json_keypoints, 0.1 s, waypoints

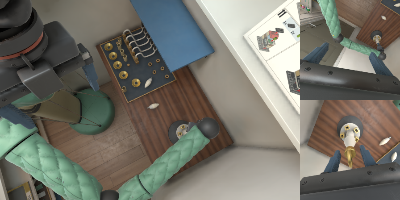R 859 -378 327, 0 0 -100, -93 36 0, 52. L 464 -316 932, -6 -28 -96, 83 51 -20, 110. Base. Camera 601 -400 1215, 5 24 -97, 99 -11 2
{"right": {"points": [858.8, -378.1, 447.4, 892.4, -391.4, 327.4, 825.5, -365.3, 327.3]}, "left": {"points": [470.5, -282.5, 1047.4, 517.8, -283.0, 919.4, 409.5, -349.9, 945.6]}, "base": [0.0, 0.0, 0.000]}

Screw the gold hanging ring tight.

{"right": {"points": [859.1, -378.0, 447.8, 877.3, -376.4, 327.8, 840.6, -379.6, 327.8]}, "left": {"points": [469.6, -283.6, 1047.9, 518.0, -282.5, 920.3, 409.7, -350.1, 944.9]}, "base": [0.1, 0.4, 0.000]}
